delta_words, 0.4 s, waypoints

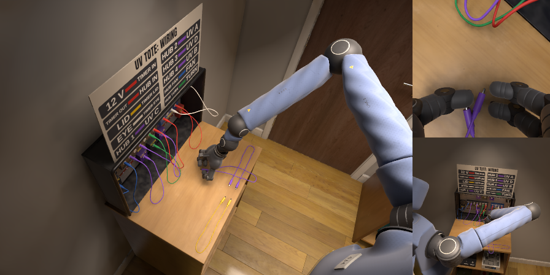R 59 1117 663, -37 93 5, -17 -12 98, 19, tips 0 -21 158, 15 20 160, -15 21 160. Base. Camera 1132, 5 79 61, 100 -7 0

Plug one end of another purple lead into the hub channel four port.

R right 1 down 12 away 1 tipaway 0 open 1t500500500i500500500m500501500 B500500500
